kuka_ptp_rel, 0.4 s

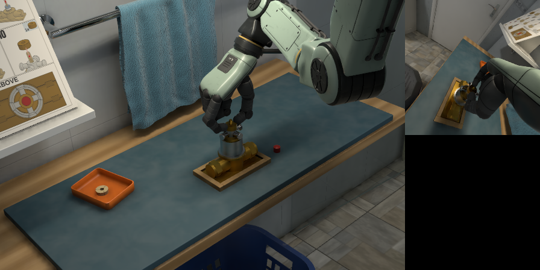R joints 44 12 82 36 -103 -101, 450 -200 120, -1 0 -100, 45 89 0, 8, tips 22 36 128, 24 74 130, 8 52 84, -13 49 75. Torso joints 786. Camera -98 792 814, 45 -72 -53, -87 -50 -6

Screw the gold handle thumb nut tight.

PTP_REL {A1 1.56, A2 -10.03, A3 12.29, A4 -1.52, A5 17.24, A6 27.10}
GRIP(0.0)
SET_index({index_x 0.0, index_y -1.1, index_z -0.2})
SET_middle({middle_x 0.0, middle_y 0.1, middle_z -3.9})
SET_ring({ring_x 0.0, ring_y 1.0, ring_z -2.9})
